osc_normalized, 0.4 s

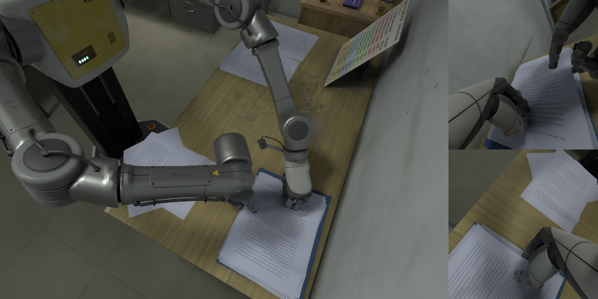R 743 -89 57, 70 5 -71, -71 -6 -70, 11, tips 15 31 134, 17 70 135, 7 47 81, -11 43 71. L 821 16 25, 4 -4 -100, -71 70 -6, 8, tips 17 -38 134, 26 -63 135, 7 -62 135, -10 -44 71. Base. Camera 829 -322 761, -30 43 -85, 82 57 0

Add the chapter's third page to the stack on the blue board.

[-0.257, -0.034, 0.065, -0.009, 0.145, 0.005, 0.72, -0.007, -0.018, 0.000, -0.006, 0.017, 0.000, 0.000, 0.000, 0.000, 0.000, 0.000, 0.000, 0.000, 0.000, 0.000, 0.000, 0.000, 0.000, 0.80, 0.000, 0.000, 0.000, 0.000, 0.000, 0.000, 0.000, 0.000, 0.000, 0.000, 0.000, 0.000, 0.000, 0.000, 0.000]
